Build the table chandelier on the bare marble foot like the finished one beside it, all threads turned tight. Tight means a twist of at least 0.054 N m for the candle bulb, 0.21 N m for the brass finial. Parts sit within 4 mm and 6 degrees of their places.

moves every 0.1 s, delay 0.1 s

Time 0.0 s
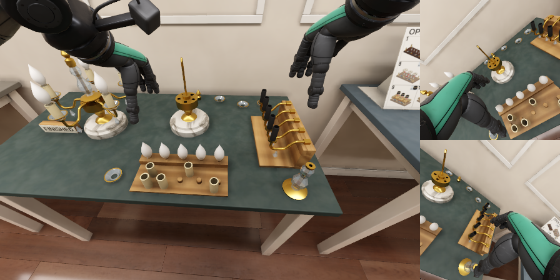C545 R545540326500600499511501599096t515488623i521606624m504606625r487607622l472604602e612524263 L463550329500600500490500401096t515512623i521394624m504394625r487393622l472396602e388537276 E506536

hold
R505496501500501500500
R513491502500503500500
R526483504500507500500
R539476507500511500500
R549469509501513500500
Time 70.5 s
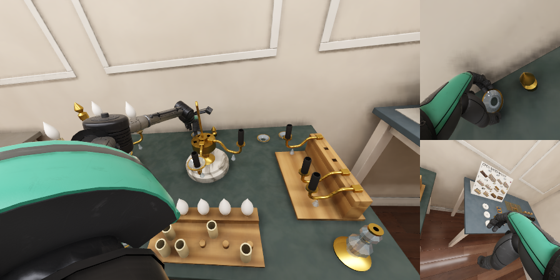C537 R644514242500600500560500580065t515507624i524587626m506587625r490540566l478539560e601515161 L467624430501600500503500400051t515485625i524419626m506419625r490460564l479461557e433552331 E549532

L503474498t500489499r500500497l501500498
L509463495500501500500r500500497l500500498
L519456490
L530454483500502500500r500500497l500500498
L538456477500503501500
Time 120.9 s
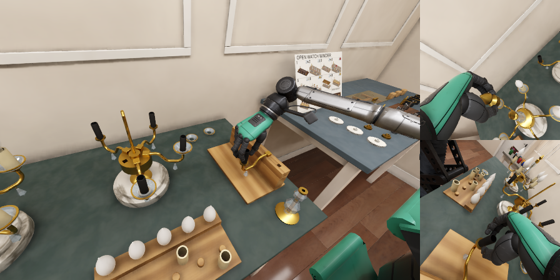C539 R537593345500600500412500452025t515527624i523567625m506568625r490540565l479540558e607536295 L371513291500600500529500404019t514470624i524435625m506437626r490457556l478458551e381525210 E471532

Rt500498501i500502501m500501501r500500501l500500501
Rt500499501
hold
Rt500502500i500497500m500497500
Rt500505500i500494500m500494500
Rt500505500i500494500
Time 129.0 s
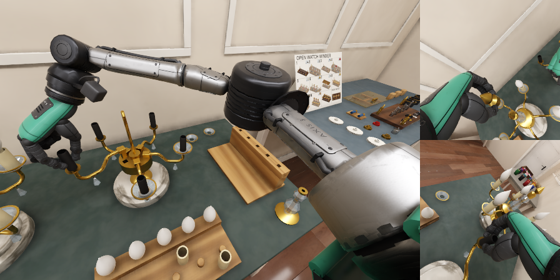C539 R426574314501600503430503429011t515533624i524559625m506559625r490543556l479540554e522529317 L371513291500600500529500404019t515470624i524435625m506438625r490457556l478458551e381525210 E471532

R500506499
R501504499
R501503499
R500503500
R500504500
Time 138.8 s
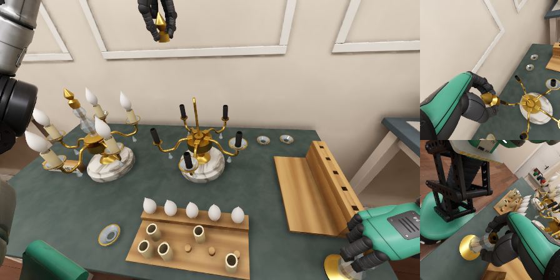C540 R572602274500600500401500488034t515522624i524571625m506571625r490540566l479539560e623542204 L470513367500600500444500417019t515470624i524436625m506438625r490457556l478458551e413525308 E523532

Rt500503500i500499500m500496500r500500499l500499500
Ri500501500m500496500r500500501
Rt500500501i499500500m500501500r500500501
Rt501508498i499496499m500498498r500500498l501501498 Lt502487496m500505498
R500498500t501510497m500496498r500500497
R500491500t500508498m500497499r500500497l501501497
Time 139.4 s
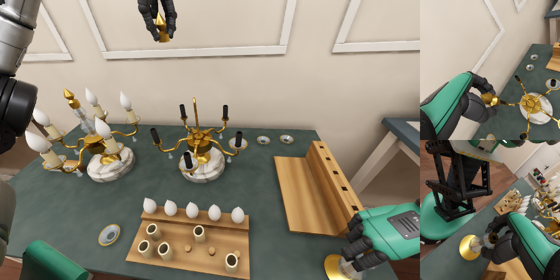C540 R572603274500600500401500488029t515526624i523570625m506569625r490540565l479539559e623542204 L470513367500600500444500417019t515470624i524436625m506438625r490457556l478458551e413525308 E523532

R500481500t500508498i500496499m500496499r500500497
R499466502501501500500t500510498i500495499m500495499r500500497l500500498
R496454506500504500500t501512497i500494499m500494498r500500497l500500498
R490448517500509500500t501514496i499493499m500493498r500500497l500500498e500487512
R485448528500514500500t501516495i499492498m500492497l500501498e499486522
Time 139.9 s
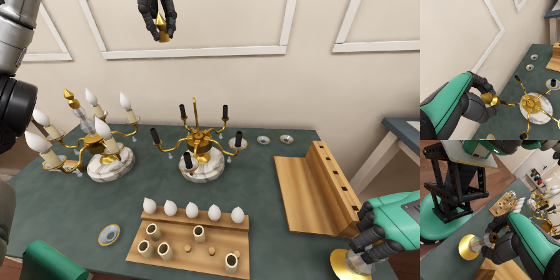C540 R571593275500600500401500489027t515528624i524569625m506569625r490540561l479540556e623539203 L470513367500600500444500417019t515470624i524436625m506438625r490457556l478458551e413525308 E523532

R481451537500518500500r500501497l500501498e498487528
R478455541500520501500t501517495i499490498m500490497l500501498e496486531
R477458544500522501500l500501498
R476460545500523500500r500501499
R475462546501524500500
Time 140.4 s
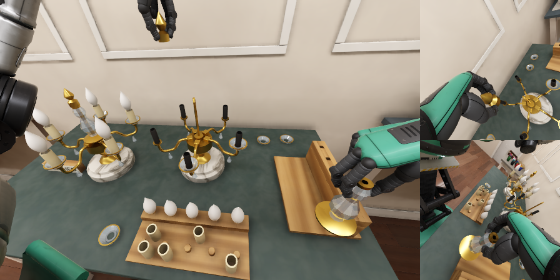C540 R562566294500600499402500522025t515528624i524568625m507569625r490541557l478541552e621532218 L470513367500600500444500417019t515470624i524436625m506438625r490457556l478458551e413525308 E523532

R475463547501524500500
R475465548501524500500t502518495m499490497r499501499e481476536
R475466549501524500500e477472535
R475466550501525500500
R474466550501525500500
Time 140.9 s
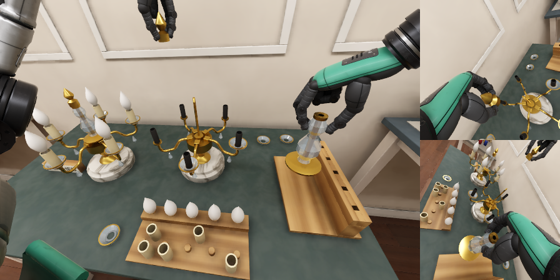C540 R549548318500600499420500560025t515528624i524568625m506568625r490542556l478542551e612520237 L470513367500600500444500417019t515470624i524436625m506438625r490457556l478458551e413525308 E523532

R474468550501525500500
R474468551501525500500
R475469551501526499500e450472529
R475471549502525499500e445475527
R479476541502521499500e448481521
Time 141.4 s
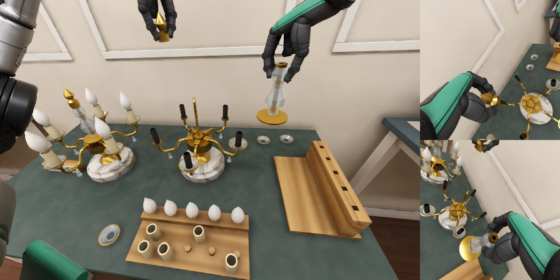C540 R536532344499600498453501588025t515528624i524568625m506568625r490542556l478542551e591507255 L470513367500600500444500417019t515470624i524436625m506438625r490457556l478458551e413525308 E523532

R485482531501516499500
R491487522501511500500
R495491515501507500500 Lt503487497
R498495507501504500500
hold
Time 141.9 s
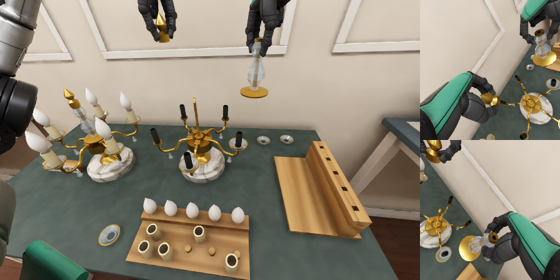C540 R528524359499600499476500597025t515528624i524568625m506568625r490542556l478542551e570501264 L470513367500600500444500417019t515470624i524436625m506438625r490457556l478458551e413525308 E523532

hold
hold
B501500505
B505501518
B511502537
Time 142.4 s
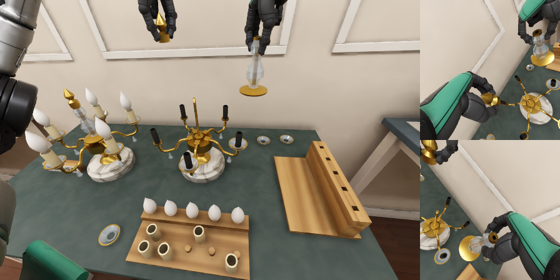C540 R528524360499600500479500598025t515528624i524568625m506568625r490542556l478542551e569501264 L470513367500600500444500417019t516470624i524435625m506438625r490457556l478458551e413525308 E523532

B516503553
R498501503 B518504562
B518504562
Lt501487496m500504499 B516503555
B512502541
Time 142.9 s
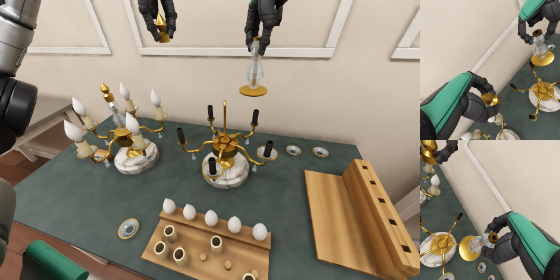C540 R528524360499600500479500598025t515528624i524568625m506568625r490542556l478542551e568501266 L470514367500600500444500417019t516470624i524435625m506438625r490457556l478458551e411525307 E523532

B506501522
hold
hold
hold
hold
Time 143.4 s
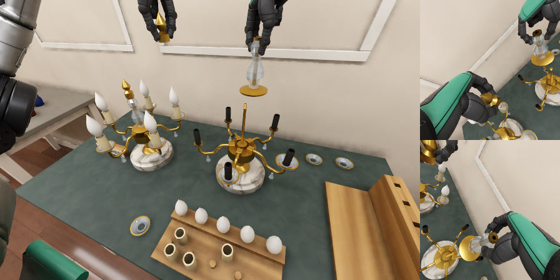C540 R528524360500600500479500598025t515528624i524568625m506568625r490542556l478542551e569501264 L470513367500600500444500417019t515470624i524435625m506438625r490457556l478458551e413525308 E523532

hold
R496499495
R492499489
R488499483501500500500
R486501480
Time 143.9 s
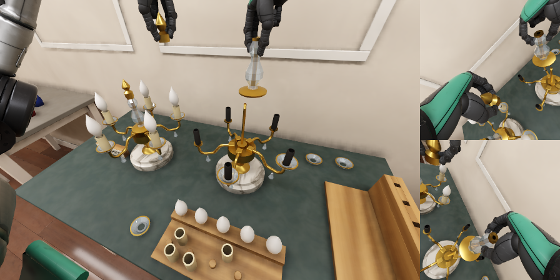C540 R526524359500600500479500598025t515528624i524568625m506568625r490542556l478542551e570501263 L470514367500600500444500417019t515470624i524435625m506438625r490457556l478458551e413525308 E523532

R488504483501500499500
R491507488
R495508493
R498507497
hold
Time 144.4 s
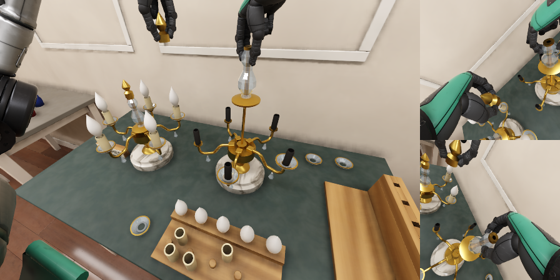C540 R521527352501600502479499598025t515528624i524568625m506568625r490542556l478542551e575500261 L470513367500600500444500417019t515470624i524435625m506438625r490457556l478458551e413525308 E523532

R500500499
hold
hold
hold
hold
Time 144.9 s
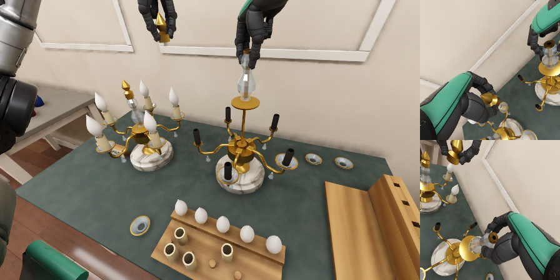C540 R521528352500600501479499598025t515528624i524568625m506568625r490542556l478542551e576500261 L470513367500600500444500417019t515470624i524435625m506438625r490457556l478458551e413525308 E523532

R500498499500500501500
R501498498 Lt500487496
R501501498
R500503499
R500505500
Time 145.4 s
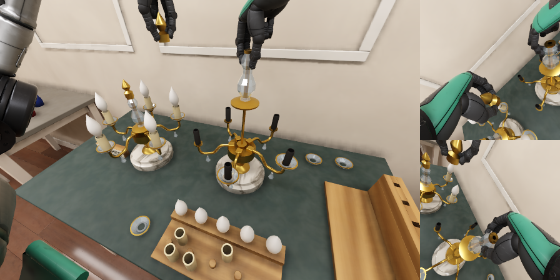C540 R521528351500600501479499598025t515528624i524568625m506568625r490542556l478542551e577500261 L470513367500600500444500417019t515470624i524436625m506437625r490457556l478458551e413525308 E523532

R500504500
R500504499e502499498
R500504499e502499498
R500505499e503501498
R500505499e502502500
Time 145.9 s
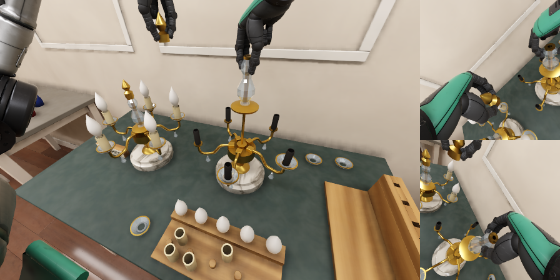C540 R521532352500600501478499598025t515528624i524568625m506568625r490542556l478542551e577501260 L470513367500600500444500417019t514470624i524436625m506437625r490457556l478458551e413525308 E523532

R500504499e502501499
hold
hold
Lt502487497
hold
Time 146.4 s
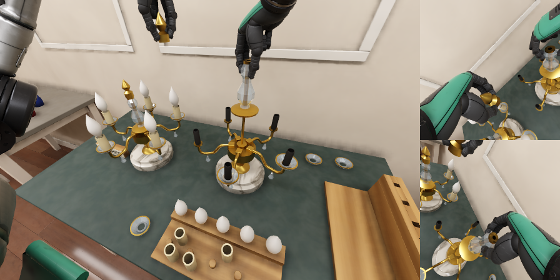C540 R521534351500600501479499598025t515528624i524568625m506568625r490542556l478542551e578501260 L470513367500600500444500417019t514470624i524436625m506437625r490457556l478458551e413525308 E523532

R500501499
R500509499
R500518499501500501500
R500526499
R500531499
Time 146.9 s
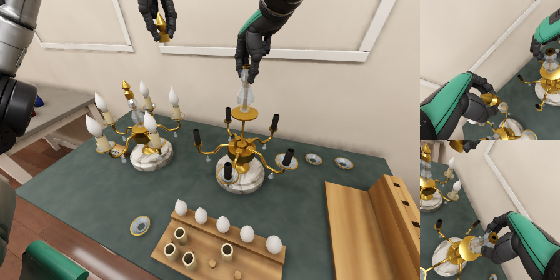C540 R521537351499600502479498598025t515528624i524568625m506568625r490542556l478542551e580503261 L470513367500600500444500417019t515470624i524436625m506437625r490457556l478458551e413525308 E523532

R500533500e506510502
R500533500e504508502
R500533500t503518494i498491497m500490496r500501500
R500531499
R500526500
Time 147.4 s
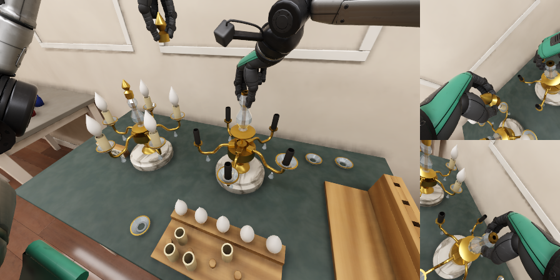C540 R521554351499600502479498598025t516528624i524568625m506568625r490542556l478542551e583508261 L470513367500600500444500417019t515470624i524436625m506437625r490457556l478458551e413525308 E523532

R500519500
R500512499
R500507499 Lt503487496
hold
Rt500519495i499491498m500491497
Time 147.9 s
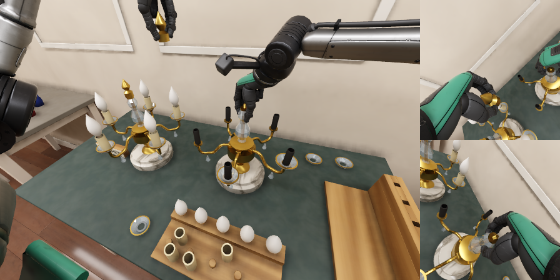C540 R521564351499600502479498598025t517527624i523568625m506567625r490543556l478542551e584512262 L470513367500600500444500417019t515470624i524435625m506437625r490457556l478458551e413525308 E523532

hold
hold
hold
hold
R500501500500499500500t500511497i499494499m500494498
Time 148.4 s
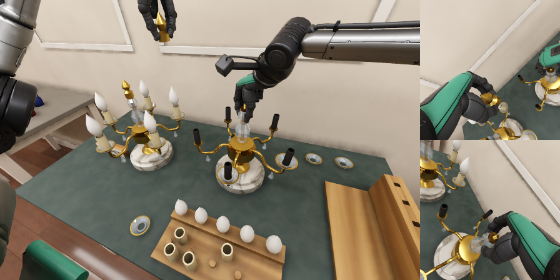C540 R521564351499600502478498598025t516528624i523568625m506568625r490543556l478542551e584512262 L470513367500600500444500417019t516470624i524435625m506438625r490457556l478458551e413525308 E523532

R500501500500498500500t500502500i500499500m500499500
R500500500500497500500t500499500i500501500m500501500
R500500500500497500500t500499500i500502500m500502500
R500501500500497500500t500499500i500502500m500502500
R500499499500497500500t500498500i500503500m500503500
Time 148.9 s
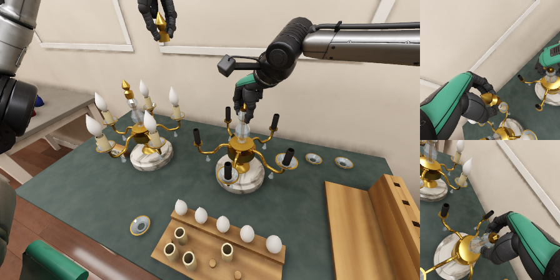C540 R521564351499600502475498597030t516525624i523570625m506570625r490543556l478542551e584513263 L470513367500600500444500417019t516470624i524435625m506438625r490457556l478458551e413525308 E523532

R500490499t500493500i500505500m500505500r500499502l500499502
R501480499t499493500r500497504l501498503e498491498 L501499499
R502466498t499496500i500502500r500498506l501498505e498485495 L507503497500498500500
R507456496500501500500r500499503l500500504e500482492 L514508494500496500500t501487496
R521453489500503500500r500500502l500500502 L525514491500493500500
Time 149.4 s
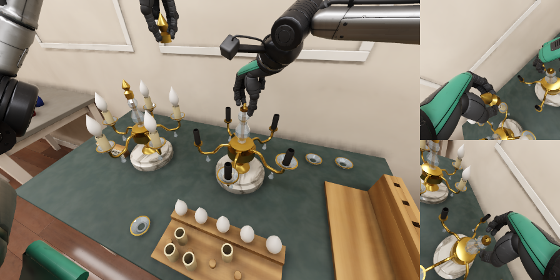C540 R522555351499600502472498596041t516519624i523575625m506575625r490540561l479539555e584510261 L471514367500600500445500416019t516470624i524435625m506438625r490457556l478458551e413525308 E523532

R537455483500505500500r500500502l500500502 L535518489501491500500
R548462477499506500500 L545524486501489501500
R553468475499507499500r500500502l501500502e529489469 L550527484501487501500
R555473474499508499500r500500502e529491466 L552529484501486500500
R555476474499508500500r500500502e529496465 L551529484501487500500
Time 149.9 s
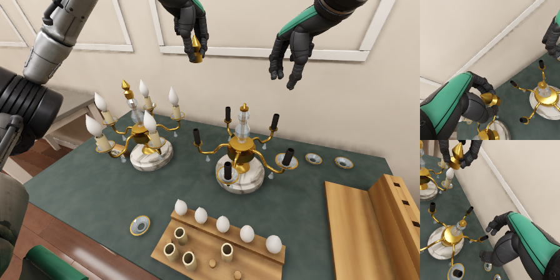C540 R542535341500600502482498598041t515519624i523575625m506575625r490540564l479540558e595503250 L492526361499600502462501408019t515470624i524435625m506438625r490457556l478458551e419528312 E523532

R556479473499507500500r500500502l500499501e527500465 L550529484500487500500
R557480473499507500500e524501465 L548526484500487500500
R558483473499508499500e522504466 L540522487501489500500
R557483473500508499500e519504467 L530515490501492500500
R556484473499508500500e517506468 L519510493500495500500
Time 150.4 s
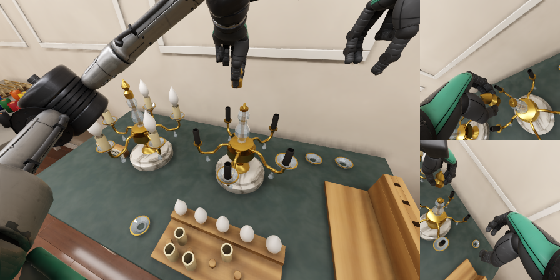C540 R569525329500600501495499600041t515519624i523575625m506575625r490540566l478539560e608502232 L514539354499600502481502402019t515470624i524435625m506438625r490457556l478458551e435531317 E523532

R556485473499508500500e514506470 L512507495500497500500
R557485473499508500500 L506503498
R558486473499508499500 L502502499500499500500
R558487473499507499500
R555488474500507499500e506505479
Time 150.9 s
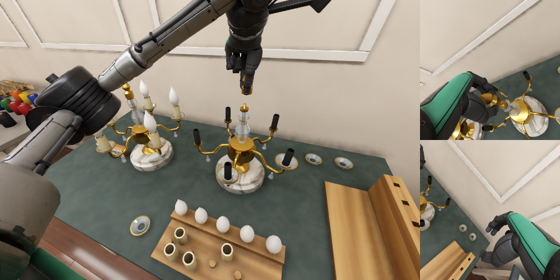C540 R601517314500600501510499599041t515519624i523575625m506575625r490540566l478539560e616507216 L520543352498600502486502401019t515470624i524435625m506438625r490457556l478458551e441531318 E523532

R546491478500506500500
R536492483499505500500
R524495489499504500500
R516497493
R508498496500501499500
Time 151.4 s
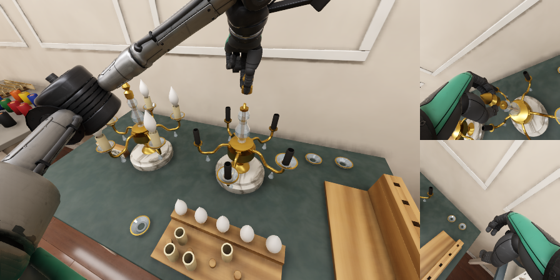C540 R621514304500600500519500598041t515519624i523575625m506575625r490540566l478539560e618509209 L520542352498600502486502401019t515470624i524435625m506438625r490457556l478458551e441531318 E523532

hold
hold
R499500500
hold
hold
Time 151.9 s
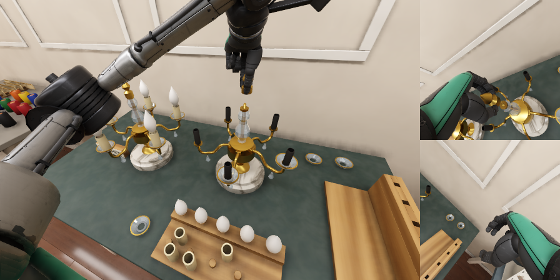C540 R623513304500600500520500598041t515519624i523575625m506575625r490540566l478539560e618509208 L520542352498600502486502401019t515470624i524435625m506438625r490457556l478458551e441531318 E523532

R499500500
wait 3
L499504500
L499509500501500500500
L499513500
L499513500
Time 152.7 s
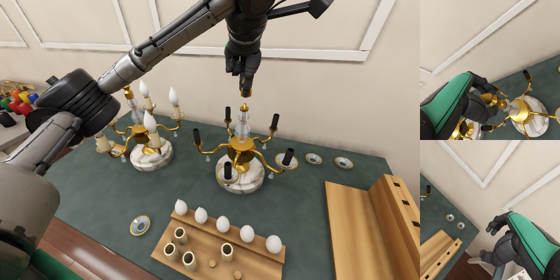C540 R622513304500600500520500598041t515519624i523575625m506575625r490540566l478539560e618509208 L520545352498600503486503401019t515470624i524435625m506438625r490457556l478458551e440532318 E523532

L499510500
L500507499
L500503499
hold
hold
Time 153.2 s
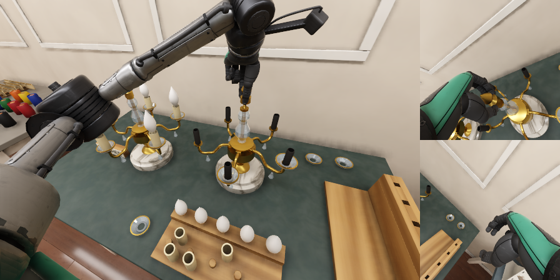C540 R622513304500600500520500598041t515519624i523575625m506575625r490540566l478539560e618509208 L519549352498600503486503401019t515470624i524435625m506438625r490457556l478458551e439535318 E523532

hold
hold
hold
hold
Lt500487497m500505498
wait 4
L499502500
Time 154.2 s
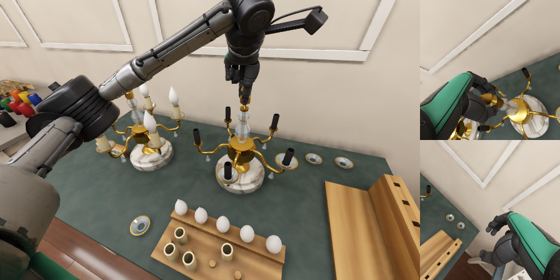C540 R622513304500600500520500598041t515519624i523575625m506575625r490540566l478539560e618509208 L519549352498600503486503401019t514470624i524436625m506438625r490457556l478458551e439535317 E523532

L499505500
L500507500
L500507500
L500504499
hold
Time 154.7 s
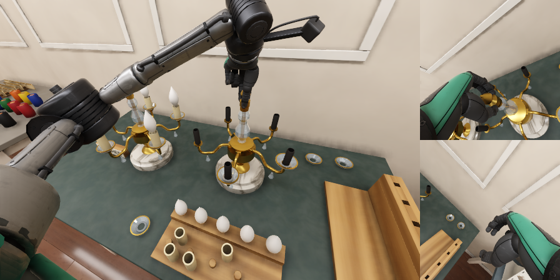C540 R622513304500600500520500598041t515519624i523575625m506575625r490540566l478539560e618509208 L519552352498600503486503401019t514470624i524436625m506438625r490457556l478458551e438536317 E523532

Lt502487496
hold
L500499500500504500500
L500499500500521500500e482501497
L499499500500540500500
L499499500500551499500
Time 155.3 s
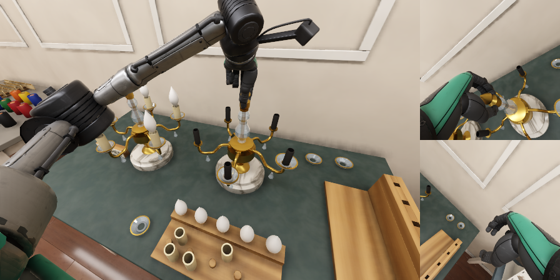C540 R622513304500600500520500598041t515519624i523575625m506575625r490540566l478539560e618509208 L519553352498600503475503403019t515470624i524436625m506438625r490457556l478458551e436537317 E523532

L499499500500553499500
L499499500500554499500
L499499500500554499500
L499499500500554499500
L500499499500554499500
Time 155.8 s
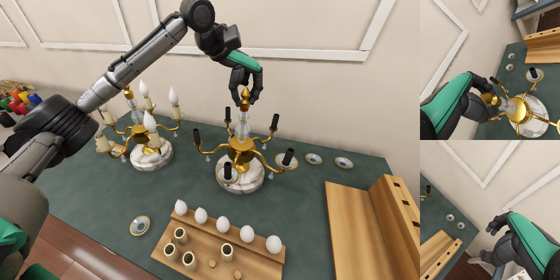C540 R622513304500600500520500598041t515519624i523575625m506575625r490540566l478539560e618509208 L519553352502600504405503470019t515470624i524435625m506437625r490457556l478458551e426542314 E523532

L500499499500554499500e531496507
L500499499500554500500
L499499499500554500500
L499499499500550500500
L499498499500533500500
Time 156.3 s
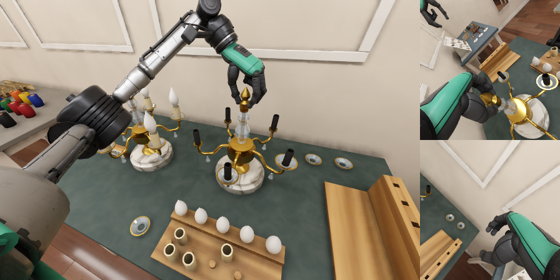C540 R622514304500600500520500598041t515519624i523575625m506575625r490540566l478539560e618509208 L520553353505600500420504559019t515470624i524435625m506437625r490457556l478458551e443540318 E523532

hold
R498498499 L498498499501502500500
hold
L499499499500500500500
hold
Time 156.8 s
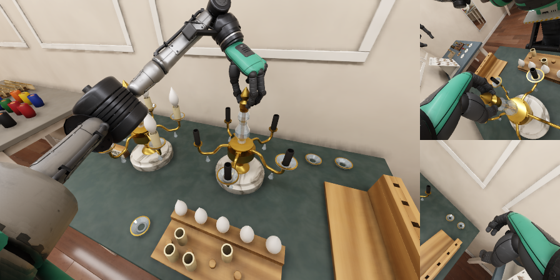C540 R622514304500600500520500598041t515519624i523575625m506575625r490540566l478539560e618509208 L520553353505600500433504574019t514470624i524435625m506437625r490457556l478458551e453537318 E523532

hold
hold
L499499499500500500500
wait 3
Lt503488497
L499499499501498501500t501494499i499504499m500503499
L499499498501496501500t499500500i500499500m500499500
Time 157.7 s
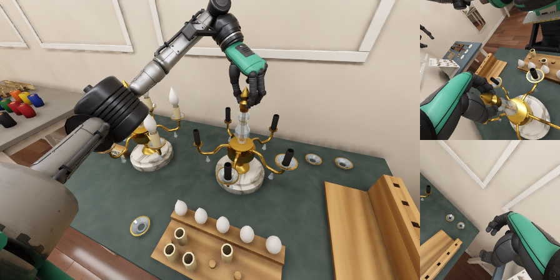C540 R622514304500600500520500598041t515519624i523575625m506575625r490540566l478539560e618509208 L520553353505600499434504575019t515470624i524435625m506437625r490457556l478458551e453536318 E523532

L498499499501496500500t500501500
L498499499500496500500t501501500i500498500m500498500
Lt501502500i500498500m500498500
Lt501503500i500497500m500497500
Li500498500
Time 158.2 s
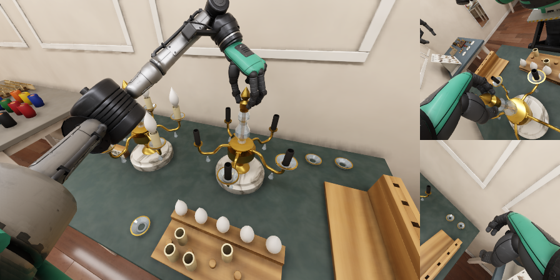C540 R622514304500600500520500598041t515519624i523575625m506575625r490540566l478539560e618509208 L520553353504600500430503571025t514473624i524432625m506434626r490457556l478458551e451537318 E523532

hold
L500500500m500498500r500501502l500500502
L502500501501500502500r500502506l501502505
L503500501501497504500t500501500m501499499r500501504l501503506
L502500501500480503500r500501506l500501503
L500500500500461501500r500501505l500500502
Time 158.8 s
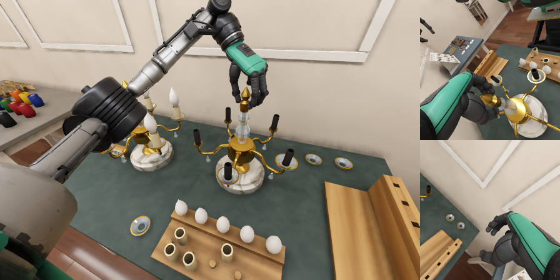C540 R622514304500600500520500598041t515519624i523575625m506575625r490540566l478539560e618509208 L520553353503600500430502571029t515475624i524431625m506431626r490459560l478459554e452537318 E523532

L497500500500450500500l500500502
L497499499499447500500r500500502e453509494
L499499499499447499500r500500501
L500500498500447499500l501500501
L501500498500448500500
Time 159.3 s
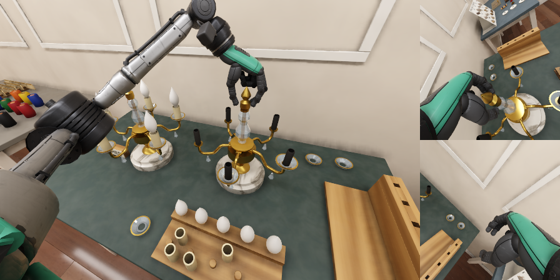C540 R622514304500600500520500598041t515519624i523575625m506575625r490540566l478539560e618509208 L520553353500600500400500506030t515476624i524431625m507431625r490460565l478460558e433542316 E523532

L500500499500448500500l501501501
L500499499500447499500
L500499499500447499500
L501499499499447500500
L501499499499451500500e530487507
